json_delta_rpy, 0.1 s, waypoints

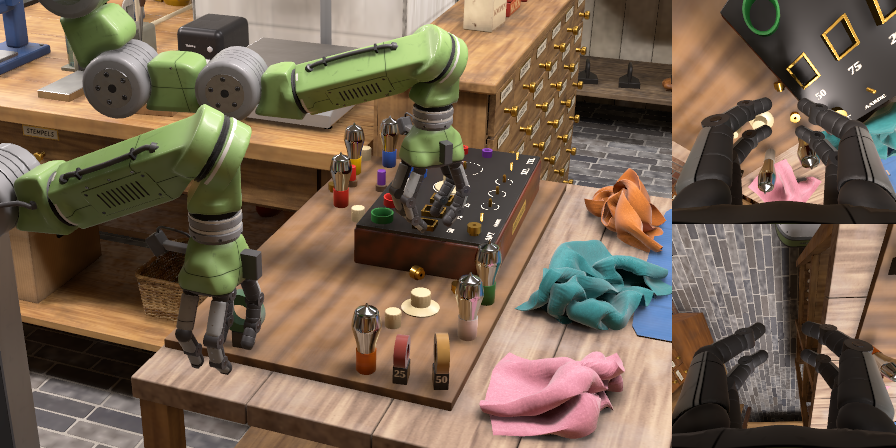R 503 -180 152, 0 0 -100, 0 100 0, 40, tips 18 -28 146, 18 28 146, -18 28 146, -18 -28 146. L 601 309 130, 0 0 -100, 67 75 0, 28, tips 19 22 146, 18 -21 146, -18 -22 147, -18 22 147. Base. Camera 1036 -1121 821, -34 84 -43, 93 38 0

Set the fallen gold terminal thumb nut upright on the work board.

{"right": {"position": {"x": -0.1, "y": 0.0, "z": 0.1}, "rotation": {"roll": 0.0, "pitch": -0.1, "yaw": 0.0}, "grip": 0.32, "thumb": {"thumb_x": 0.0, "thumb_y": -0.2, "thumb_z": 0.1}, "index": {"index_x": 0.0, "index_y": 0.3, "index_z": 0.1}, "middle": {"middle_x": 0.0, "middle_y": 0.3, "middle_z": 0.2}, "ring": {"ring_x": 0.0, "ring_y": -0.3, "ring_z": 0.2}}, "left": {"position": {"x": -14.7, "y": -16.8, "z": -20.0}, "rotation": {"roll": 3.1, "pitch": 3.0, "yaw": -33.4}, "grip": 0.23, "thumb": {"thumb_x": 0.0, "thumb_y": 0.7, "thumb_z": -0.1}, "index": {"index_x": 0.0, "index_y": -1.7, "index_z": -0.1}, "middle": {"middle_x": 0.0, "middle_y": -1.6, "middle_z": 0.1}, "ring": {"ring_x": 0.0, "ring_y": 1.6, "ring_z": 0.1}}, "base": {"forward": 0.0, "left": 0.1, "turn_left": 0.0}}
